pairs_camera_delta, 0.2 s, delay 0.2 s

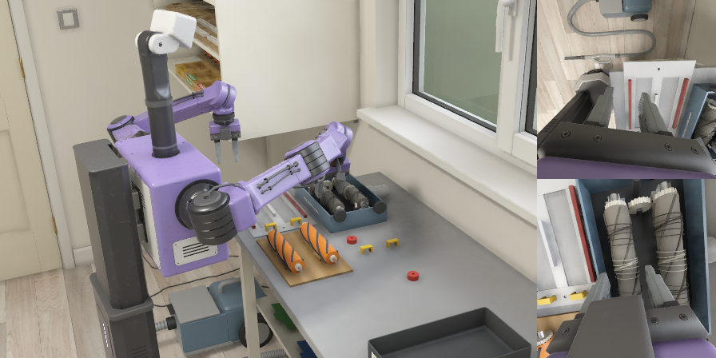R 185 35 2127, -5 74 67, 95 -18 27, 60. L -131 -66 2210, 6 92 40, 99 -10 8, 42. Base. Camera 964, -6 -92 -40

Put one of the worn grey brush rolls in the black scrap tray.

R: position x=+2 y=+26 z=+11 rotation rx=+0.1 ry=+0.1 rz=-0.1 | L: position x=+0 y=+0 z=+0 | base forward=+0 left=+0 turn_left=+0.0
